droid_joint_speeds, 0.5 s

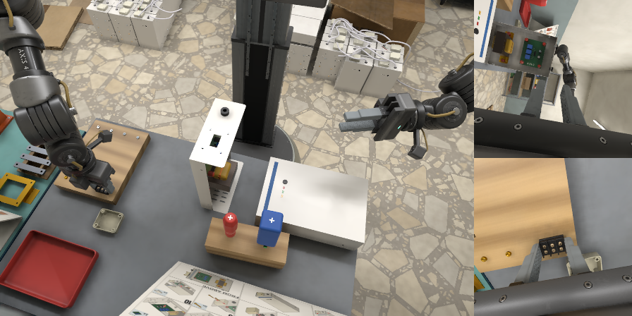R joints 81 28 -117 69 -58 4 138, 584 -305 45, 0 0 -100, 7 100 0, 37. L joints 58 78 -110 116 24 37 -34, 400 266 259, 33 -94 -1, 1 0 100, 26. Torso joints 880. Base. Camera 849 121 794, -50 -11 -86, -22 98 0

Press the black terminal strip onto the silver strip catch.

[0.24, 0.09, 0.02, 0.27, -0.16, 0.04, 0.13, 0.76, 0.00, 0.00, 0.00, 0.00, 0.00, 0.00, 0.00, 0.76, 0.003, 0.000, 0.000, 0.000]
